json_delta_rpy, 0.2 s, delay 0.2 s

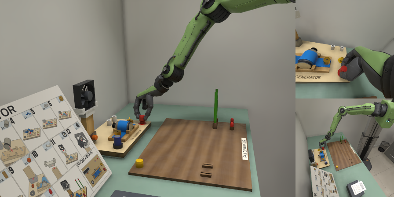R 168 -744 54, 30 -1 -96, -3 -100 1, 17, tips 15 29 124, 25 61 125, 6 62 125, -10 43 56. Base. Camera 1007 -65 428, -76 -59 -27, -60 80 -3

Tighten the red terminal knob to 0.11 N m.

{"arm": {"position": {"x": 0.6, "y": -0.2, "z": -0.3}, "rotation": {"roll": 0.1, "pitch": 1.8, "yaw": 3.1}, "grip": 0.26, "thumb": {"thumb_x": 0.2, "thumb_y": -3.4, "thumb_z": 0.2}, "index": {"index_x": -0.2, "index_y": 3.4, "index_z": 0.1}, "middle": {"middle_x": 0.0, "middle_y": 3.1, "middle_z": 0.1}}}
